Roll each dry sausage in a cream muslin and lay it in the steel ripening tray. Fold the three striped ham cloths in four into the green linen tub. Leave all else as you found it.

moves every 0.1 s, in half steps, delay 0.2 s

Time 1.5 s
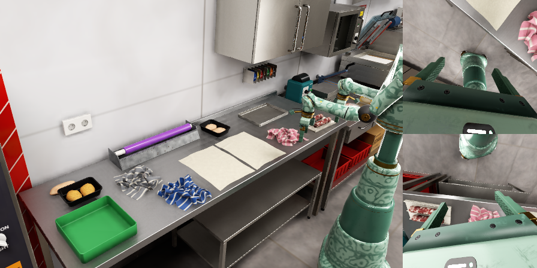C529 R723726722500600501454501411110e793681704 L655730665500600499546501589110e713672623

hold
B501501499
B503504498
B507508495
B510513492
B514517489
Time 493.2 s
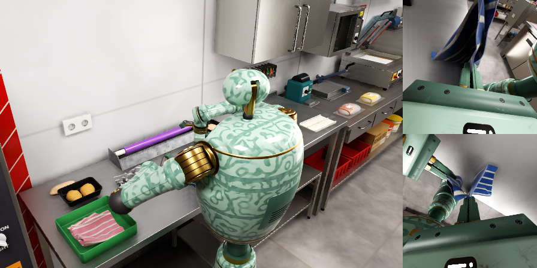C529 R506714587495600506508495600001e566665628 L496740576576546545553496415003e440698482

R497490504501532506500 L488484498498494512500
R497490504501530506500 L488482498499494512500
R497490504501532506500 L490482498499494512500
R497490504499532506500 L488482498499494514500
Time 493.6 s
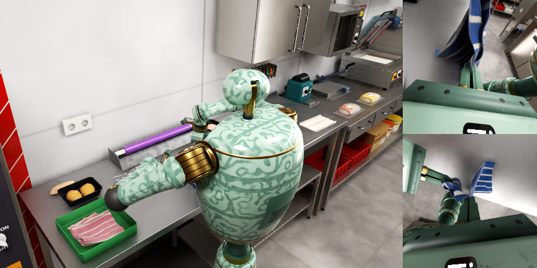C529 R506712588494600507527495596001e566662629 L494737576572552547556498417003e436694481

R495488505499532506500e504492503 L488480499499494514500
R495488505501532506500 L486478499499494514500
R495488505501532506500 L486478499499494514500
R495488505501532506500 L488478498497494514500
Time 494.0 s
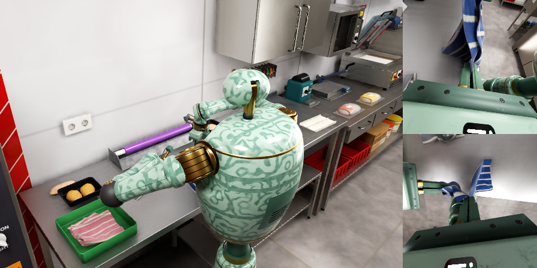C529 R505710589491599508551498586001e566659629 L491733576563559550560504420003e433689480

R496488507501532506500 L488478499497494514500
R494486507501534506500 L485476501499494514500
R494486507501534506500 L485476501499494514500
R494486507499532506500 L488474499499494514500
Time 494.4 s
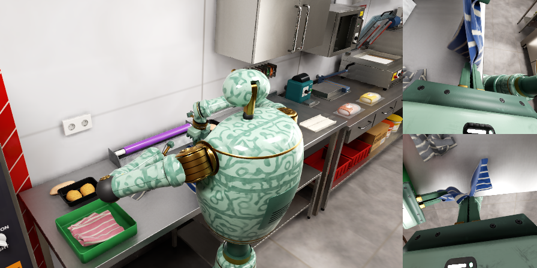C529 R504708590489599511569500572001e566656629 L488729576555566552563509423003e431683481

R494486507500532508500 L488474499499494514500e491470506
R494486507500532508500 L487474501499494516500
R494484507500532510500 L487474501499494516500
R494484507499532512500 L487472501498494518500
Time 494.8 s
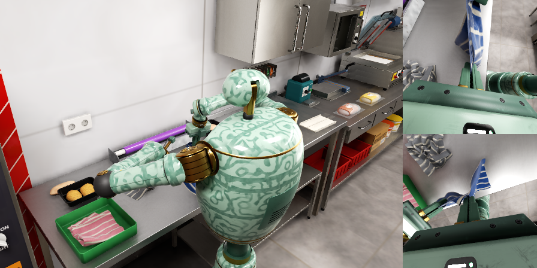C529 R502705592487598514584504554001e566652629 L485724576545571554565515426003e429678481

R492482507499532514500 L487472501498496520500
R492482507501530515500 L487472501498496520500
R494482507501530515500 L487472501498496518500
R494482509501530515500 L487468501498494520500
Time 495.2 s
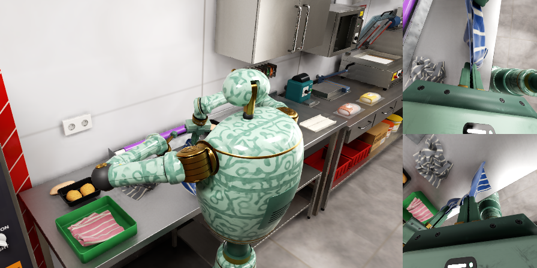C529 R501702593483597517593510536001e566648629 L482719577535576555566522428003e428673484

R492482509499530512500 L487468501498494520500
R492480509499530512500e498486498 L487468501498496518500
R492480509501530515500e498488498 L487470501496496518500
R494480509501530515500 L487468501496494518500
